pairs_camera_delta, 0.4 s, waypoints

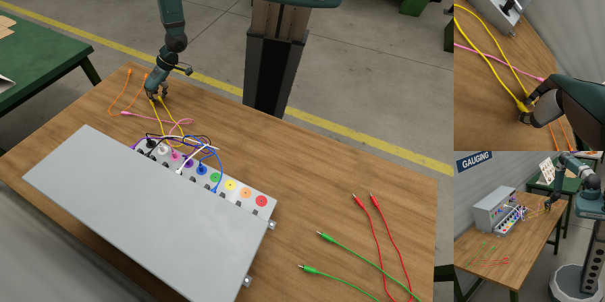R -272 -215 875, -11 41 90, -79 51 -33, 11, tips 15 28 125, 15 65 126, 6 44 74. Camera 1447, -1 -55 -83

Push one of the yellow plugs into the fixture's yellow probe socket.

position x=+0 y=+2 z=+3 grip=-8 thumb thumb_x=+0 thumb_y=+6 thumb_z=+0 index index_x=+0 index_y=-6 index_z=+0 middle middle_x=+0 middle_y=+0 middle_z=+0
